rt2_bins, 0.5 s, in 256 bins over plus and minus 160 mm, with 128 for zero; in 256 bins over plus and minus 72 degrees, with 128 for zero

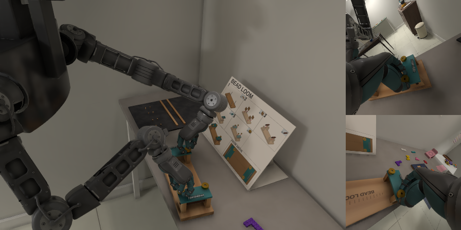R 522 -109 98, 1 1 -100, 92 -40 0, 23, tips 14 27 124, 24 66 125, 6 64 124, -10 43 56. L 526 110 98, -1 1 -100, 80 60 0, 23, tips 17 -26 125, 24 -64 125, 6 -64 126, -10 -43 56. Base. Camera 586 -791 866, -11 82 -56, 99 14 0

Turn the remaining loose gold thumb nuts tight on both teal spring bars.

0 128 128 128 128 128 128 160 128 124 128 128 131 128 128 132 129 128 127 135 128 128 128 128 128 128 159 127 131 128 128 123 128 128 122 128 128 130 135 128 128 128
